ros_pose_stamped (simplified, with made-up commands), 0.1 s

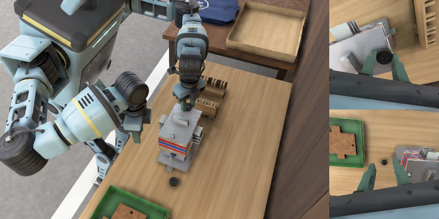R 422 -285 273, 0 -1 -100, -28 96 0, 37. L 506 -46 191, 1 0 -100, 56 83 0, 31. Base. Camera 714 -720 1005, -27 59 -77, 92 39 -2
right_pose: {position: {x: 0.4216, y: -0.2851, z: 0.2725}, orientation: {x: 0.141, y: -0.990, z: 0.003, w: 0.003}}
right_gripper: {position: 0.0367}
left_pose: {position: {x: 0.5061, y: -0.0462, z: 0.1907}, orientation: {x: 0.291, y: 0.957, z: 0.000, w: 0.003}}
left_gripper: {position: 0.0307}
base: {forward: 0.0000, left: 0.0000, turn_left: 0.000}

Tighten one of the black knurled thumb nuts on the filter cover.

right_pose: {position: {x: 0.4219, y: -0.2852, z: 0.2724}, orientation: {x: 0.141, y: -0.990, z: 0.003, w: 0.003}}
left_pose: {position: {x: 0.5061, y: -0.0460, z: 0.1898}, orientation: {x: 0.518, y: 0.855, z: 0.001, w: 0.004}}
left_gripper: {position: 0.0117}
base: {forward: 0.0001, left: 0.0000, turn_left: 0.000}
